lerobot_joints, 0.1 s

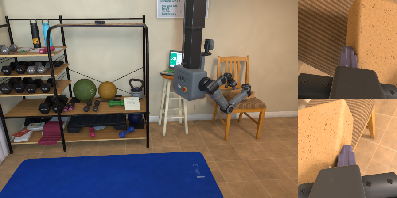R joints 38 -4 -7 79 -40 -65 41, 720 -46 599, 66 36 -65, 28 -93 -23, 0. L joints 39 -10 -3 83 3 -88 5, 708 122 605, 54 -17 -83, -4 -98 18, 0. Torso joints 88. Base. Camera -1190 -1679 1462, 39 85 -37, 91 -42 0
{"right_j1.pos": 38.3, "right_j2.pos": -4.4, "right_j3.pos": -6.6, "right_j4.pos": 79.2, "right_j5.pos": -40.2, "right_j6.pos": -64.9, "right_j7.pos": 41.4, "right_grip.pos": 0, "left_j1.pos": 39.0, "left_j2.pos": -10.3, "left_j3.pos": -2.8, "left_j4.pos": 82.5, "left_j5.pos": 2.9, "left_j6.pos": -88.4, "left_j7.pos": 4.6, "left_grip.pos": 0, "t1.pos": 88.3, "forward.pos": 0.0, "left.pos": 0.0, "turn_left.pos": 0.0}

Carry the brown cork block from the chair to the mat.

{"right_j1.pos": 38.4, "right_j2.pos": -5.5, "right_j3.pos": -6.1, "right_j4.pos": 78.7, "right_j5.pos": -41.6, "right_j6.pos": -63.5, "right_j7.pos": 41.2, "right_grip.pos": 1, "left_j1.pos": 39.1, "left_j2.pos": -11.6, "left_j3.pos": -2.4, "left_j4.pos": 82.0, "left_j5.pos": 2.4, "left_j6.pos": -87.6, "left_j7.pos": 4.2, "left_grip.pos": 1, "t1.pos": 88.5, "forward.pos": -48.5, "left.pos": -2.8, "turn_left.pos": 0.0}
